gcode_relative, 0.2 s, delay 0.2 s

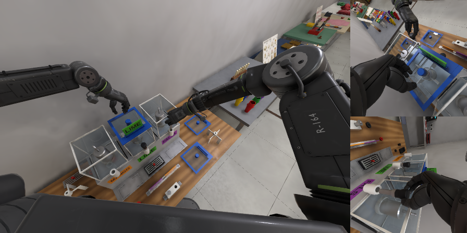R 503 58 337, 43 45 -79, -72 69 0, 20, tips 11 23 104, 20 57 105, 5 55 105, -9 36 47, -18 35 43. L 462 284 434, -16 25 -96, -54 79 29, 21, tips 12 -22 105, 17 -56 105, 3 -56 105, -10 -56 102, -23 -58 92. Base. Head 5 52. Camera 131 7 847, 61 5 -79, 8 -100 0

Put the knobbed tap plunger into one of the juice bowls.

T1 G91 G1 X0.0 Y0.0 Z0.0 A0.0 B0.0 C0.0 S5.5
T2 G91 G1 X0.0 Y0.0 Z0.0 A0.0 B0.0 C0.0 S21.0
